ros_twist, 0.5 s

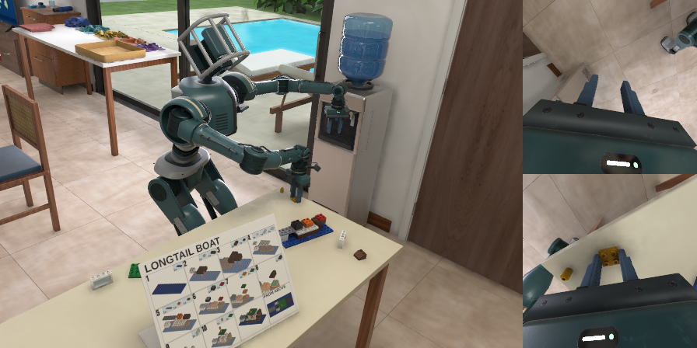R 435 41 12, 0 0 -100, 83 -55 0, 31. L 450 520 156, -1 0 -100, -86 -51 0, 41. Base. Camera 910 -1544 967, -33 82 -46, 91 40 6

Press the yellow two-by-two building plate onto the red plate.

right_twist: {linear: {x: 0.015, y: -0.013, z: 0.124}, angular: {x: 0.00, y: 0.00, z: 0.00}}
right_gripper: {position: 0.012}
left_twist: {linear: {x: 0.000, y: 0.000, z: 0.000}, angular: {x: 0.00, y: 0.00, z: 0.00}}
left_gripper: {position: 0.041}
cmd_vel: {linear: {x: 0.000, y: 0.000}, angular: {z: 0.000}}
